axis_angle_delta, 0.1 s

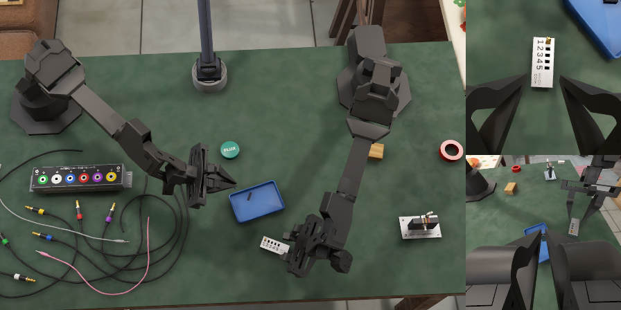R 406 50 168, 4 80 -60, 100 -6 -1, 5. L 528 182 33, -19 -41 -89, -91 42 0, 43. Camera 932 60 1441, -43 0 -90, 4 100 -2

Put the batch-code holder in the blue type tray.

right position: 0.0 0.0 0.0; gripper: 0.0
left position: 0.0 0.0 -1.2; rotation: -0.91 0.36 0.21 0.6
